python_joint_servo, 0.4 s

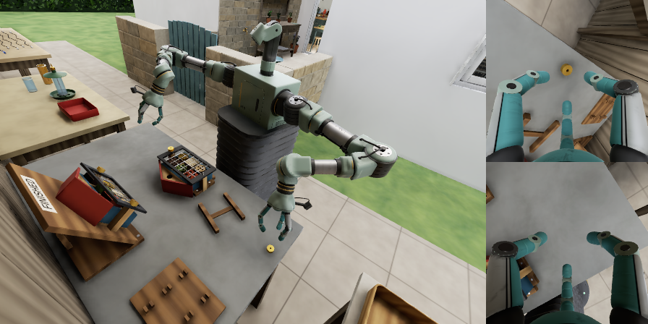R joints 102 61 -99 127 -142 98 1, 496 -307 174, 46 -10 -88, -73 -61 -31, 70, tips 0 -43 147, 37 22 147, -37 22 147. L joints 70 90 -84 134 -153 93 95, 366 475 80, 34 27 -90, 23 91 36, 62, tips 0 39 147, 34 -20 146, -34 -19 146. Torso joints 348. Base. Camera 797 693 738, -56 -54 -63, -76 64 11
right.servo_j([1.785, 1.071, -1.729, 2.210, -2.479, 1.713, 0.014])
right.gripper.move(0.070)
right.move_thumb(0.000, -0.043, 0.147)
right.move_index(0.037, 0.022, 0.147)
right.move_middle(-0.037, 0.022, 0.147)
left.servo_j([1.228, 1.576, -1.463, 2.339, -2.678, 1.627, 1.651])
left.gripper.move(0.062)
left.move_thumb(0.000, 0.039, 0.147)
left.move_index(0.034, -0.020, 0.146)
left.move_middle(-0.034, -0.019, 0.146)
torso.move(0.348)
base.move(0.000, 0.000, 0.000)

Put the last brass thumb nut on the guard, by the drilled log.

right.gripper.move(0.071)
right.move_index(0.038, 0.022, 0.147)
left.servo_j([1.217, 1.581, -1.470, 2.337, -2.692, 1.608, 1.672])
